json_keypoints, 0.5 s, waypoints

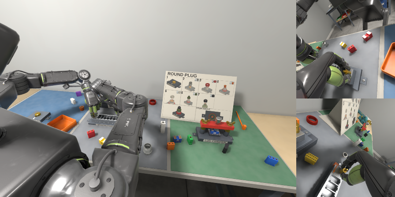R 514 39 946, 0 0 -100, 31 -95 0, 9, tips 14 33 124, 24 57 125, 6 56 126, -10 43 56, -22 41 51. L 469 211 945, 1 0 -100, 54 84 0, 9, tips 16 -33 124, 24 -56 126, 6 -58 126, -10 -43 56, -22 -42 51. Base. Camera -27 -326 1463, 79 31 -52, 37 -93 2
{"right": {"points": [514.0, 39.3, 1066.2, 509.9, 53.0, 946.2, 518.8, 25.5, 946.2], "thumb": [13.8, 32.6, 124.1], "index": [23.8, 57.4, 125.0], "middle": [6.2, 55.7, 125.6], "ring": [-9.9, 42.7, 55.9], "little": [-21.6, 41.5, 50.5]}, "left": {"points": [468.3, 210.8, 1065.1, 476.9, 223.2, 945.2, 461.2, 198.7, 945.1], "thumb": [15.5, -33.0, 123.7], "index": [24.0, -56.3, 125.6], "middle": [6.0, -57.7, 125.9], "ring": [-10.3, -43.1, 56.1], "little": [-21.7, -41.6, 51.0]}, "base": [0.0, 0.0, 0.000]}

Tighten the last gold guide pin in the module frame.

{"right": {"points": [515.5, 40.1, 1066.5, 508.2, 61.5, 946.6, 521.9, 19.3, 946.4], "thumb": [14.8, 27.6, 124.0], "index": [23.7, 65.6, 125.0], "middle": [6.2, 67.3, 124.4], "ring": [-9.9, 40.6, 63.4], "little": [-21.6, 39.5, 55.5]}, "left": {"points": [469.9, 210.9, 1065.6, 482.6, 229.8, 945.6, 458.3, 192.0, 945.5], "thumb": [15.5, -27.9, 123.7], "index": [23.0, -67.6, 125.4], "middle": [6.0, -66.7, 125.6], "ring": [-10.3, -40.6, 62.7], "little": [-20.8, -39.5, 57.6]}, "base": [0.0, -0.1, 0.000]}
